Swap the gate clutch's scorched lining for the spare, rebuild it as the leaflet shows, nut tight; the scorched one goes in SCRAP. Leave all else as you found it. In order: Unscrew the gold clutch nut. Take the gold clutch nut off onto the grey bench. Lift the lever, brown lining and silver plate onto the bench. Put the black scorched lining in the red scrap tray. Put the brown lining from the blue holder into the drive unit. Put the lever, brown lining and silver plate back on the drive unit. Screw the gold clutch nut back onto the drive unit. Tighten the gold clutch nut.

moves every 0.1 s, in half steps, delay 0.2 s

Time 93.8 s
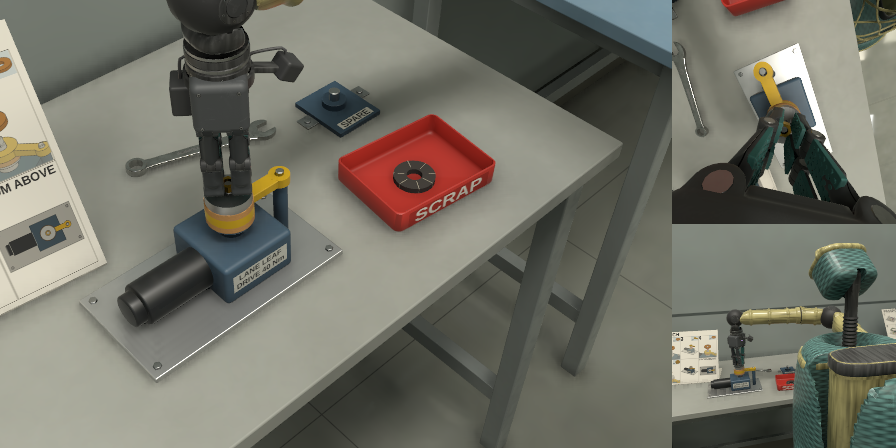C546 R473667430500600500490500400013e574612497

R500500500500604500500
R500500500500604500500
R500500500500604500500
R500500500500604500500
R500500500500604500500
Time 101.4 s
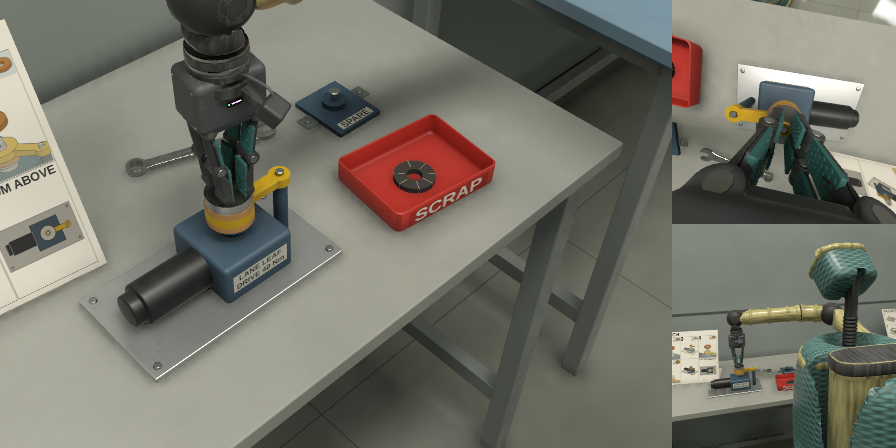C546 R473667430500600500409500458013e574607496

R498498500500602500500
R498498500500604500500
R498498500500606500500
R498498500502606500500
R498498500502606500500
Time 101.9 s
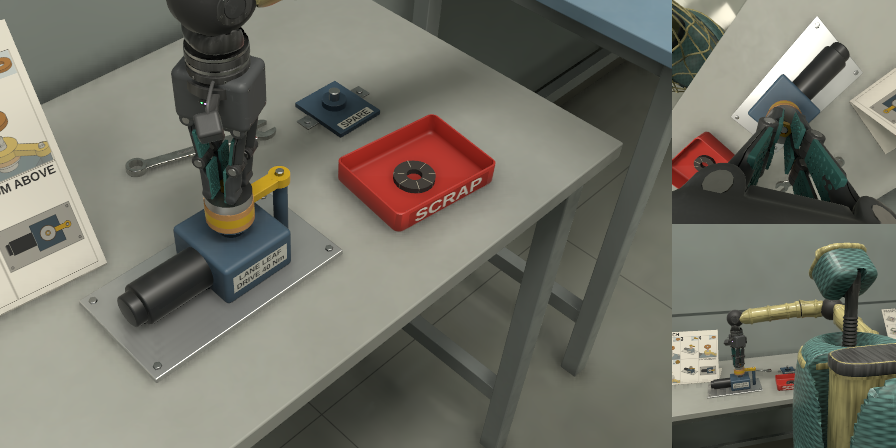C546 R473667430500600499414500551013e575599493

R498498500500606500500
R498498500500608500500
R500498500502608500500
R500498500502606500500
R500498500500606500500
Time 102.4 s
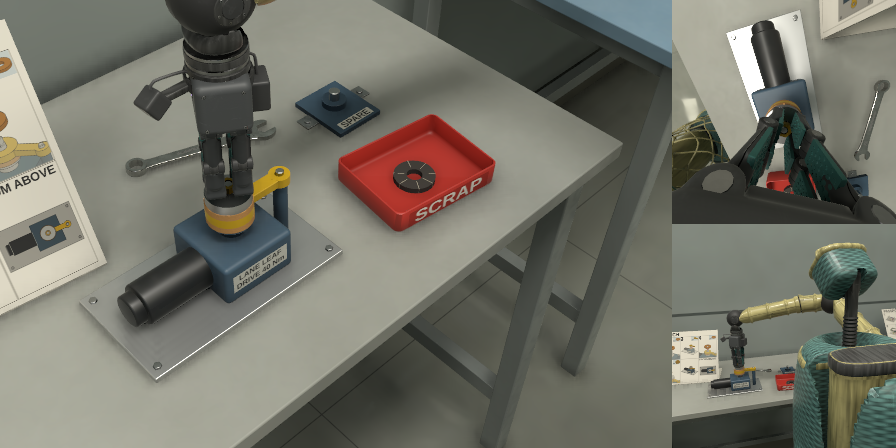C546 R473667430500600500487500599013e576592490

R500498500500606500500
R500498500502606500500
R500498500502606500500
R500498500502606500500e504452458
R500498500500606500500
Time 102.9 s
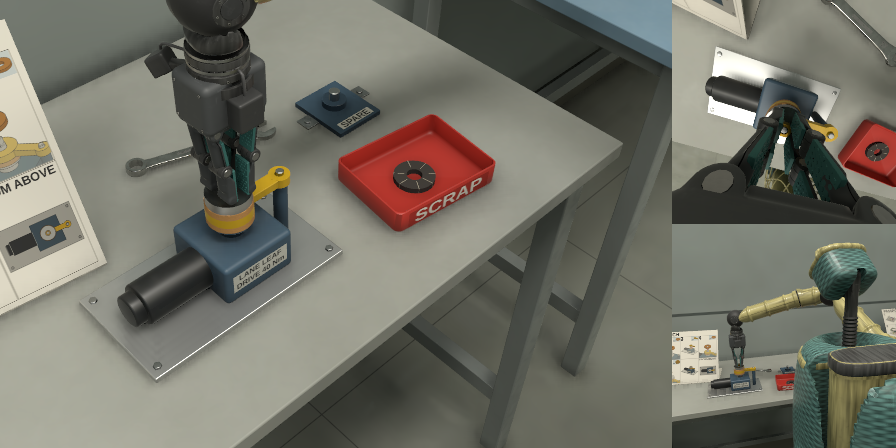C546 R473668430500600500577500564013e577581484

R500498500500606500500
R500498500502606498500
R500498500502606498500
R500498500500606500500e503454442
R500498500500606500500
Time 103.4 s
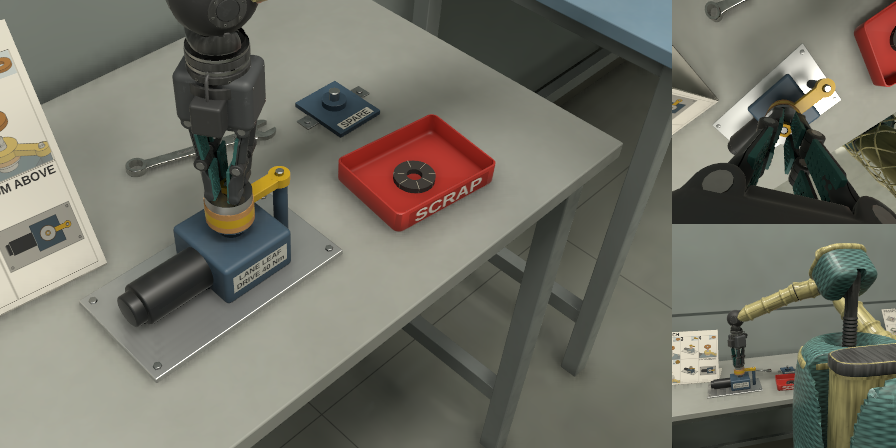C546 R473668430500600500592500460013e579567470

R500498500502596500500
R500498500502558500500
hold
hold
R500498500500500500514
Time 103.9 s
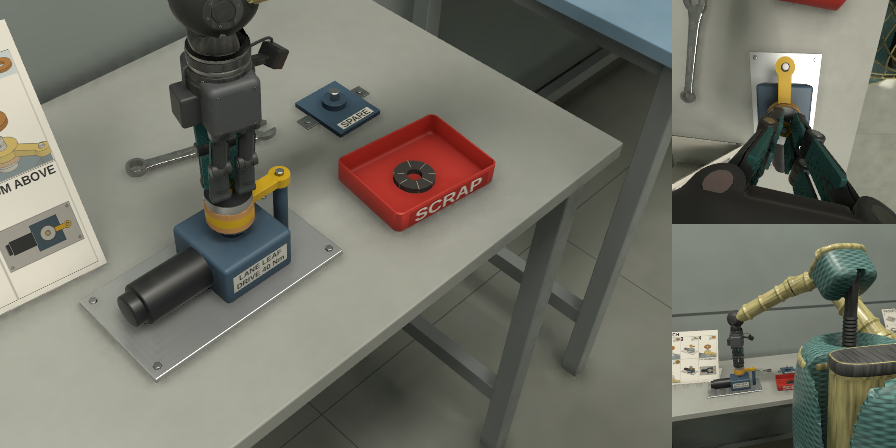C546 R473668430500600500548500412013e579560459

hold
hold
hold
hold
R500500500500472500500
R500500500500428500500
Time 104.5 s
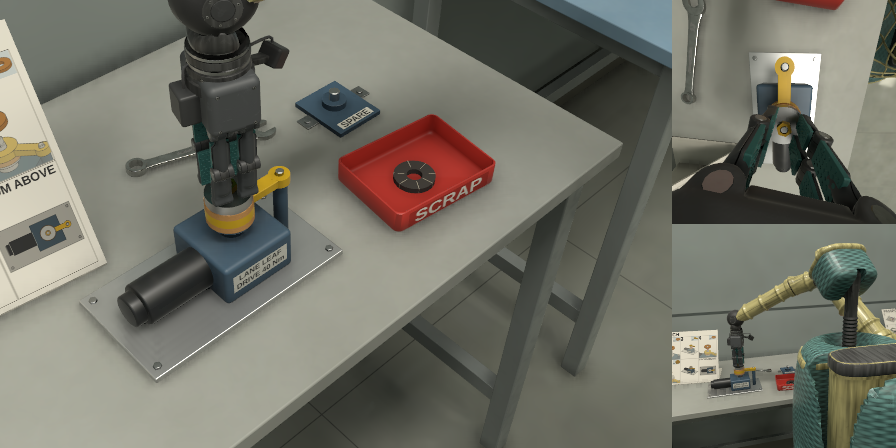C546 R473668430499600500548500412027e579560459

R500502502500402500500
R500502502502394500500
R500500500502394500500
R500498498500394500500
R500500500500394500500
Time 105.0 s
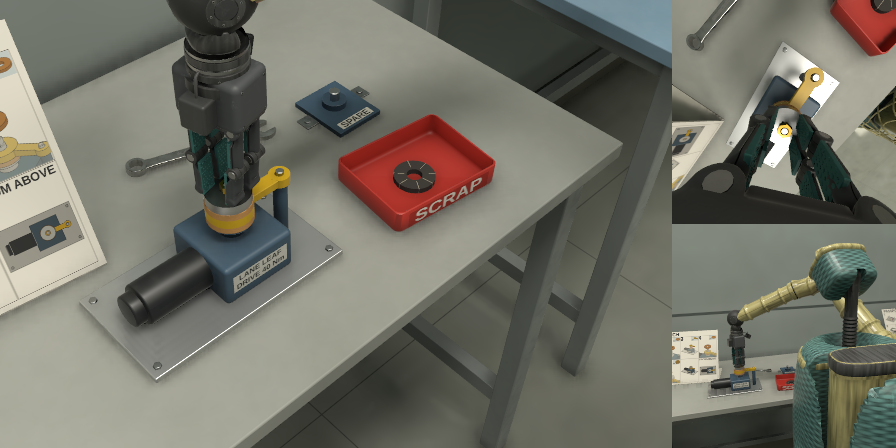C546 R473668430500600500595500469027e579569472

R500502500500394500500
R500500500500394500500
R500500498500394500500
R500500500500394500500
R500500500500394500500e495536524
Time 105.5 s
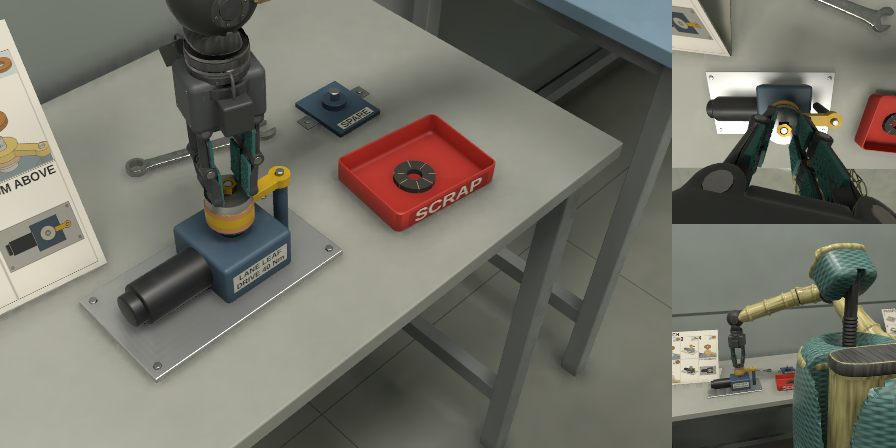C546 R473667430500600500583500555027e578579482

R500500500500394500500
R500500498500394500500
R500500500500394500500
R500500500500394500500
R500500500500394500500
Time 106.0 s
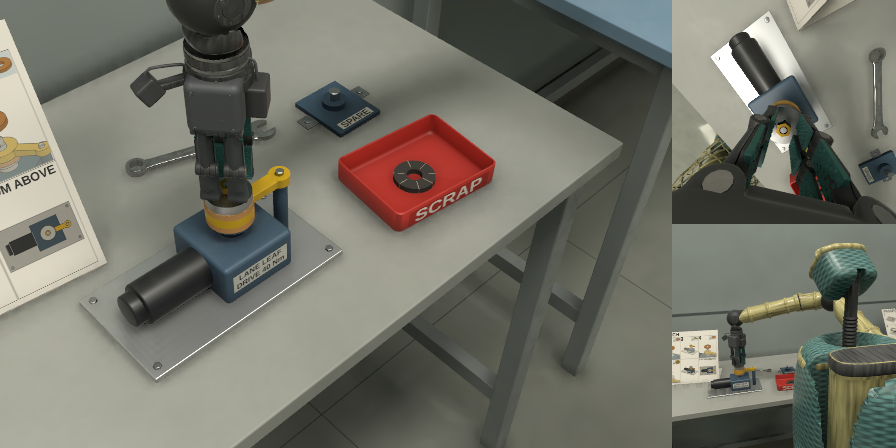C546 R473667430500600500488500599027e576592490

R500500500500394500500
R500500500500394500500
R500500498502394500500
R500502498500394500500
R500500498500396500500
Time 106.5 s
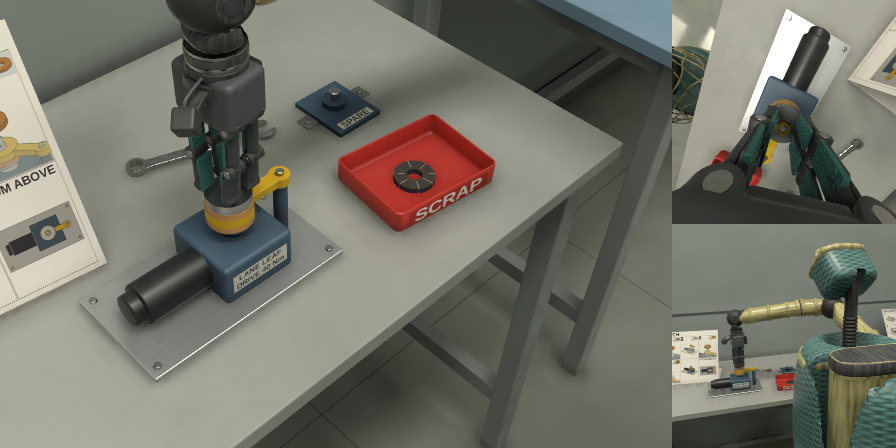C546 R473667430500600500410500543027e575601494

R500500500500398500500
R502500500500398500500
R500500500500400500500
R500502500500400500500
R500500500500414500500
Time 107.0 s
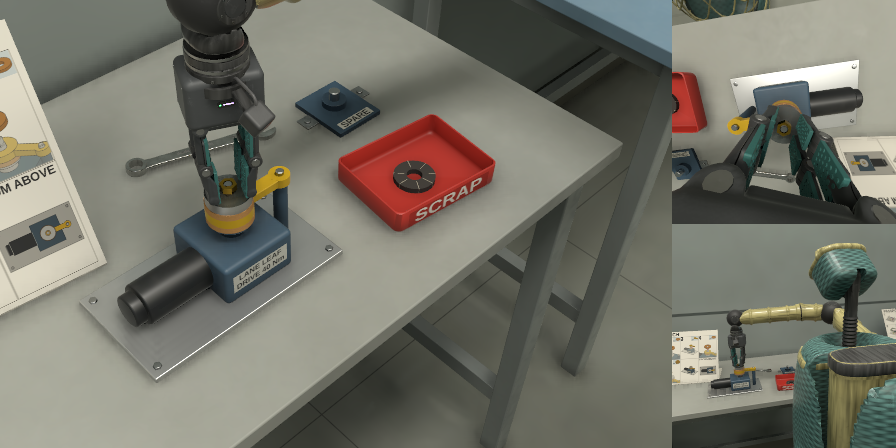C546 R473667430500600500409500458027e574607496

R500500500500454500500
R500500500500486500500
hold
R500498498502500500473
hold
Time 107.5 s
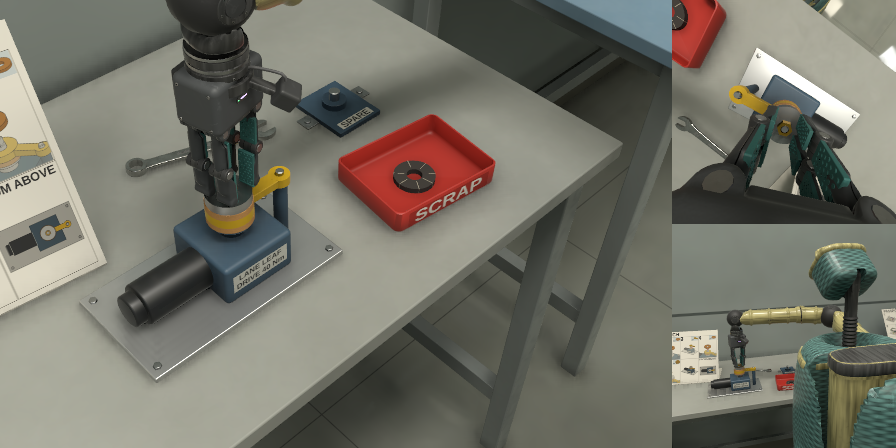C546 R473667430500600500448500414027e574611497

hold
hold
R500500500500516500500
R500500500500556500500
R500500500500588500500
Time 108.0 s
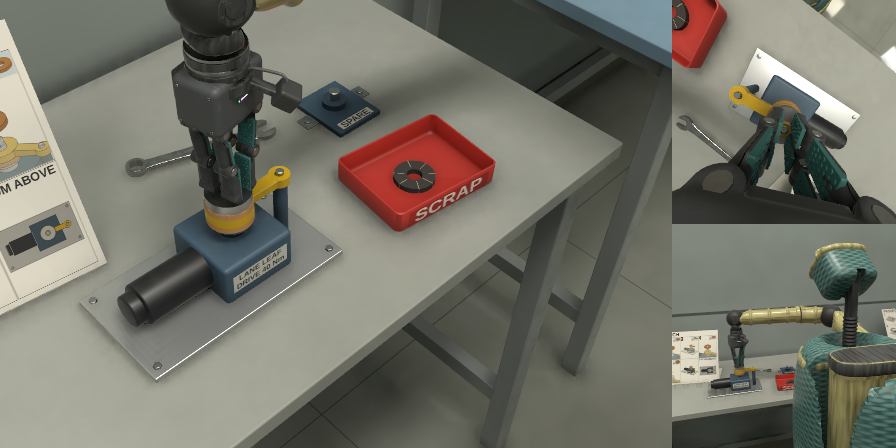C546 R473667430500600500448500414013e574611496

R500500500500600500500
R500500500500602500500
R500500500500602500500
R500500500500602500500
R498500500500604500500
